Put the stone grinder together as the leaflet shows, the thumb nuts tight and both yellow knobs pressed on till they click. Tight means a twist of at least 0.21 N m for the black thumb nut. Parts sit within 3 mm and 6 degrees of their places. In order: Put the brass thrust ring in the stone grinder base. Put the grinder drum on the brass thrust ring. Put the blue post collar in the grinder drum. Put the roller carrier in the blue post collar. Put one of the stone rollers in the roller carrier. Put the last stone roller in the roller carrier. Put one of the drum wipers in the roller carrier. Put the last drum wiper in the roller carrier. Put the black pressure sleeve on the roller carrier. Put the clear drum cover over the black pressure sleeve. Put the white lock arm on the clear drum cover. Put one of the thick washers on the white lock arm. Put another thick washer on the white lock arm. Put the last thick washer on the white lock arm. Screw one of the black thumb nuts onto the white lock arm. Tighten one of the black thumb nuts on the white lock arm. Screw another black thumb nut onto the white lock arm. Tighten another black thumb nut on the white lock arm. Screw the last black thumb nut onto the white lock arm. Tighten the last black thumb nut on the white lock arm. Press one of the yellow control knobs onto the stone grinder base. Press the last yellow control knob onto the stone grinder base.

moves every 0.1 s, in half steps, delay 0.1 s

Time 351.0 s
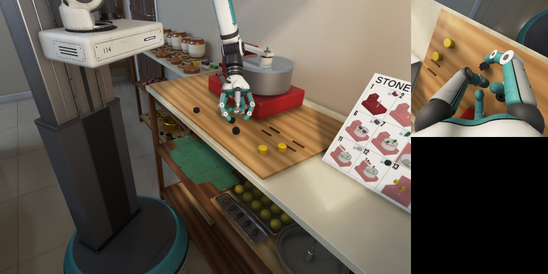C531 R529605460505581442493559581032t500518623i529490646m516522608r484522608l471491647e488460483

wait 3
R498518499500504500500
R498538499500508500500
R498548499
R499544498500502500500
R498534499
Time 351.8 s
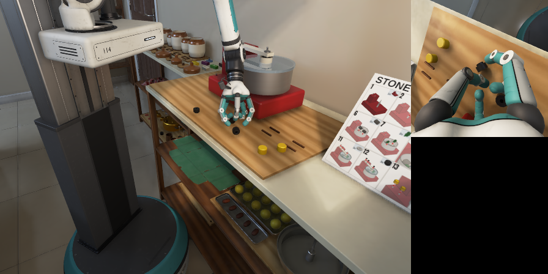C531 R529612460502581441496559581032t500518623i529490646m516522608r484522608l471491647e491466484

R496522499
R498510501
hold
R498498499
hold
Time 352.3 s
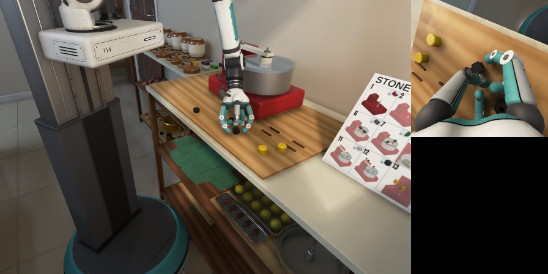C531 R529618460502581441496559581032t500518623i529490646m516522608r484522608l471491647e494471484

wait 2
Ri493503501l507502501
hold
Ri493503501l507502501
Ri493502500l507502500
Ri493502500l507502500
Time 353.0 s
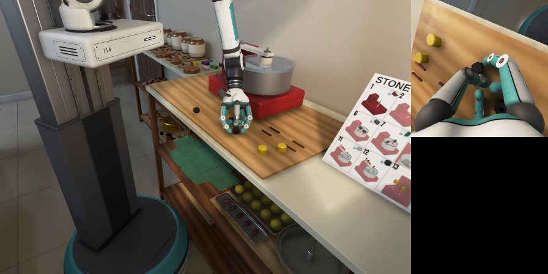C531 R529618459502581441496559581032t500518623i522493648m516522608r484522608l478493648e494471484

Ri493502500l507502500
Ri493502500l507502500
hold
Ri491502498l509503498
Ri490502497
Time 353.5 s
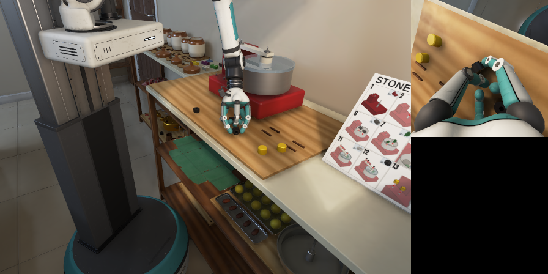C531 R529617460502581441496559581032t500518623i519494650m516522608r484522608l480494650e493471484

Rl509502497
Rt500500499
R497500497
R497490497506502500500
R497480497516502500500
R496474495535500500500
R496476495549500503500
